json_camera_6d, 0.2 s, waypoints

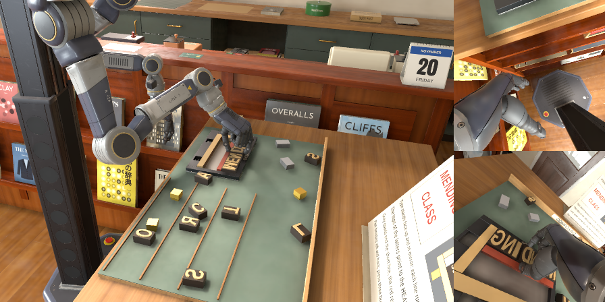R 32 -6 1189, 0 87 50, 96 14 -23, 25, tips 16 19 124, 15 73 125, 6 45 63, -10 42 56, -22 42 51. L -267 -65 1384, -56 79 25, -82 -50 -27, 96, tips 15 12 123, 21 -106 124, 4 -106 125, -13 -107 122, -28 -104 102. Base. Camera 645, 3 -86 -51
{"right": {"position": [0.032, -0.006, 1.189], "rotation": [0.271, -0.482, 0.833, 0.963, 0.138, -0.233], "gripper": 0.025, "thumb": [0.016, 0.019, 0.124], "index": [0.015, 0.073, 0.125], "middle": [0.006, 0.045, 0.063], "ring": [-0.010, 0.042, 0.056], "little": [-0.022, 0.042, 0.051]}, "left": {"position": [-0.267, -0.065, 1.384], "rotation": [0.090, 0.356, -0.930, -0.825, -0.497, -0.270], "gripper": 0.096, "thumb": [0.015, 0.012, 0.123], "index": [0.021, -0.106, 0.124], "middle": [0.004, -0.106, 0.125], "ring": [-0.013, -0.107, 0.122], "little": [-0.028, -0.104, 0.102]}, "base": [0.000, 0.000, 0.000]}

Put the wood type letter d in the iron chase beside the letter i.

{"right": {"position": [0.032, -0.007, 1.188], "rotation": [0.271, -0.482, 0.833, 0.962, 0.139, -0.233], "gripper": 0.029, "thumb": [0.015, 0.016, 0.124], "index": [0.015, 0.077, 0.125], "middle": [0.006, 0.044, 0.063], "ring": [-0.010, 0.042, 0.057], "little": [-0.022, 0.042, 0.051]}, "left": {"position": [-0.267, -0.065, 1.384], "rotation": [0.090, 0.356, -0.930, -0.825, -0.496, -0.270], "gripper": 0.096, "thumb": [0.015, 0.012, 0.123], "index": [0.021, -0.106, 0.124], "middle": [0.004, -0.106, 0.125], "ring": [-0.013, -0.107, 0.122], "little": [-0.028, -0.104, 0.102]}, "base": [0.000, 0.000, 0.000]}
